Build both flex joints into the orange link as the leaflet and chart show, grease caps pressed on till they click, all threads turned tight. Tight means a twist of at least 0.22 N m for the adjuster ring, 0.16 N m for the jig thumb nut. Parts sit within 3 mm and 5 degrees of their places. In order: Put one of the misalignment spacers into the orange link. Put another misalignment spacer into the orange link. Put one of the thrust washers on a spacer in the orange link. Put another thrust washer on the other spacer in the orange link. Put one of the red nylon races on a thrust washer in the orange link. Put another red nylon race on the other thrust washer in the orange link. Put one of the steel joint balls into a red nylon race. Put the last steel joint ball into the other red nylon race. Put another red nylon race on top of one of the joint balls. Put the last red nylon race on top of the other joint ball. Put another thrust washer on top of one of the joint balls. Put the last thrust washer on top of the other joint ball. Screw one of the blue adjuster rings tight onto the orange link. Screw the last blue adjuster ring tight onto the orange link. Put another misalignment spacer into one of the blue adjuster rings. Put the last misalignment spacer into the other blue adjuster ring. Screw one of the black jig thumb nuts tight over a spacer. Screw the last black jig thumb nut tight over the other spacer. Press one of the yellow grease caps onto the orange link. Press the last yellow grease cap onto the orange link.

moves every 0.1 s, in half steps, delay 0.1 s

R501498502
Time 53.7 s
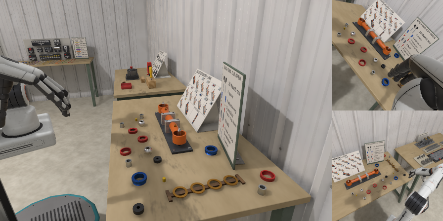C522 R399559391500600500585500552137t521485675i530648677m506649678r482650673l460647646e329482462

B501497500
R499500503 B504487500
B508475500
B511463499
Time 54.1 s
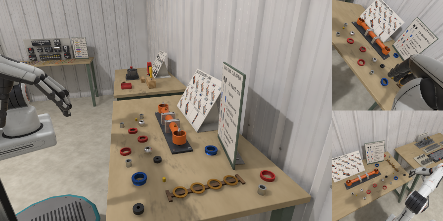C522 R403558388501600499585500552137t521484675i530648677m506649678r482650673l460647646e333482458

B514454499
B516447500
B518443500
B519440499
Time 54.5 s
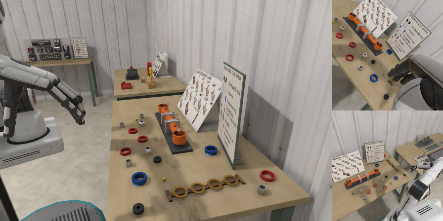C522 R418559374501600500585500552137t521484675i530648677m506649678r482650673l460647646e345482447

B518441499
B516445499
B515451499
B513459500
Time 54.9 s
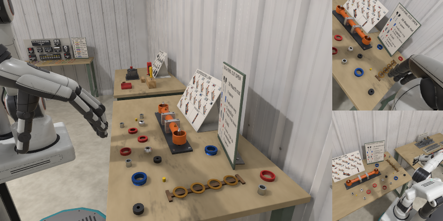C522 R438559356500600500585500552137t521484675i530648677m506649678r482650673l460647646e365482429

B509469500
B505482500
hold
hold
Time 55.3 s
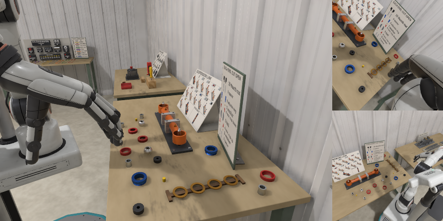C522 R447559348500600500585500552137t521484675i530648677m506649678r482650673l460647646e376482420

hold
R502500499
hold
hold
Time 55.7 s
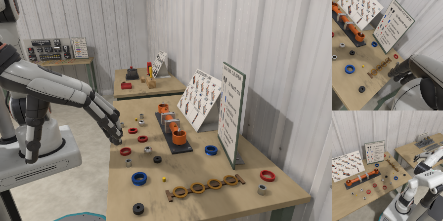C522 R447559349500600500585500552137t521484675i530648677m506649678r482650673l460647646e376482419

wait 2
Ri501500500r500495501
Ri502500500m501500500r500467498l501482507
Ri503500500m502500500r502420471l506440504
Rm503500500r503419436l510414471
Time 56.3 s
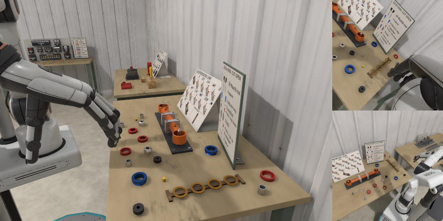C522 R447559349500600500585500552137t521485675i531648677m506649678r482624672l461633652e376482419

Rr502453429l507435437
Rr501488460l503475441
Rr501499489l500499469
Rr501500497
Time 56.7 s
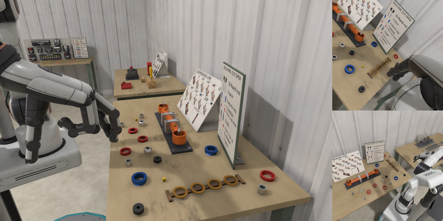C522 R447558349500600500585500552137t521484675i533648677m509649678r485556600l469555588e376482419

R500502506t500504501i501493501m500496500r501501494l501500497
R503512520500496500500t500509501i501488501m500491500r500501495
R507526540500490500500t500511501i500487500m500488500
R511546564500484500500t500513500i500489500m500488500
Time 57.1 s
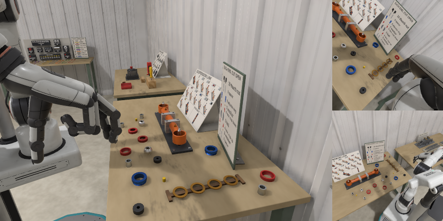C522 R447562353500600500584500555123t522493677i534636678m509640678r486557594l470555585e376482421

R512560585500478500500t500512500i500488500m500488500
R516566594500476500500t500512500i500487500m500488500
R516568596500476500500t500513500i500488500m500488500
R516568596502476499500t500512500i500488500m500488500
